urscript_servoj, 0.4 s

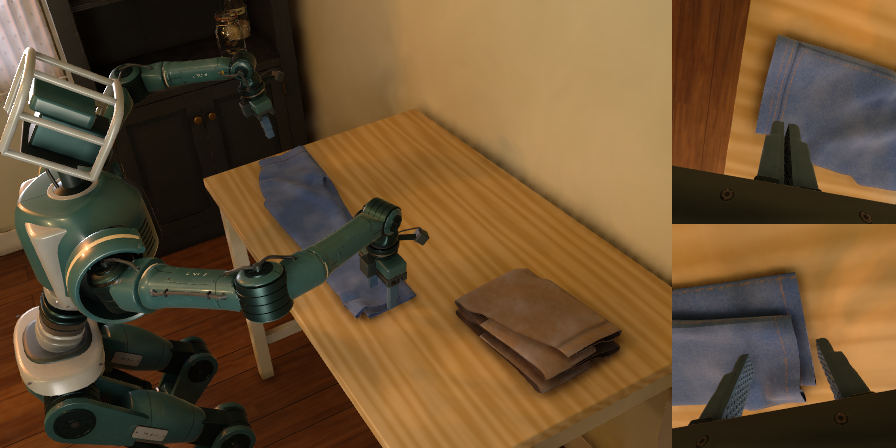R joints 104 50 -108 76 -74 83 20, 538 -323 833, -1 10 -99, 7 -99 -11, 62. L joints 116 51 -111 82 -79 83 28, 551 335 915, 18 0 -98, 0 -100 0, 3. Torso joints 244. Base. Camera 50 -1351 1834, 30 76 -58, 90 -43 -10
servoj([1.8086, 0.8685, -1.8828, 1.3352, -1.2908, 1.4485, 0.3500]) # right
rq_move(110) # right
servoj([2.0218, 0.8973, -1.9311, 1.4344, -1.3809, 1.4489, 0.4961]) # left
rq_move(248) # left
set_torso([0.244])
set_base([0.000, 0.000, 0.0000])

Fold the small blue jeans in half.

servoj([1.7883, 0.8695, -1.8855, 1.3399, -1.2975, 1.4269, 0.3489]) # right
rq_move(240) # left
